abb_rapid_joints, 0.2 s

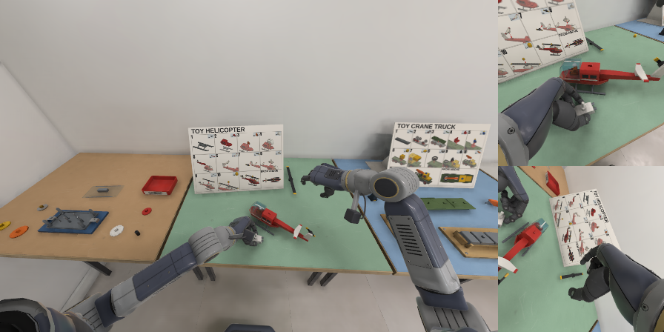R joints 58 48 -54 110 62 -76 -35, 519 -201 172, 41 -2 -91, 54 81 23, 38, tips 15 10 125, 15 83 125, 7 44 74, -10 40 66, -21 39 59. L joints 60 34 -105 115 16 -57 66, 414 -4 16, -1 -50 -86, -100 7 -3, 12, tips 16 -28 125, 15 -65 125, 6 -44 74, -10 -40 66, -22 -39 59. Torso joints 530. Base. Camera 118 4 601, 77 4 -64, 5 -100 0
T_ROB_R: MoveAbsJ [57.8,48.3,-54.4,109.5,61.7,-76.1,-35.1], vmax, fine, tool0;
T_ROB_R: g_MoveTo 37.8;
T_ROB_R: Set_thumb [15.4,10.4,124.8];
T_ROB_R: Set_index [15.2,82.6,124.9];
T_ROB_R: Set_middle [6.6,43.8,74.4];
T_ROB_R: Set_ring [-9.9,40.1,65.9];
T_ROB_R: Set_little [-20.9,39.4,59.5];
T_ROB_L: MoveAbsJ [59.6,34.4,-105.2,114.5,16.5,-57.2,66.1], vmax, fine, tool0;
T_ROB_L: g_MoveTo 11.8;
T_ROB_L: Set_thumb [15.6,-27.7,124.7];
T_ROB_L: Set_index [15.0,-65.3,125.5];
T_ROB_L: Set_middle [6.2,-43.7,74.4];
T_ROB_L: Set_ring [-9.8,-40.2,65.7];
T_ROB_L: Set_little [-21.7,-39.0,59.4];
Set_torso [530.0];
Set_base [0.0,0.0,0.0];

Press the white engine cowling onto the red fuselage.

T_ROB_R: Set_thumb [14.7,11.4,124.0];
T_ROB_R: Set_middle [6.6,43.9,74.4];
T_ROB_R: Set_little [-20.6,39.3,59.5];
T_ROB_L: MoveAbsJ [59.6,34.3,-105.3,114.4,16.3,-57.1,66.1], vmax, fine, tool0;
T_ROB_L: g_MoveTo 0.0;
T_ROB_L: Set_thumb [16.1,-39.1,121.4];
T_ROB_L: Set_index [16.5,-53.8,122.2];
T_ROB_L: Set_middle [6.2,-43.7,71.4];
T_ROB_L: Set_ring [-9.8,-40.2,62.7];
T_ROB_L: Set_little [-20.7,-40.0,57.4];
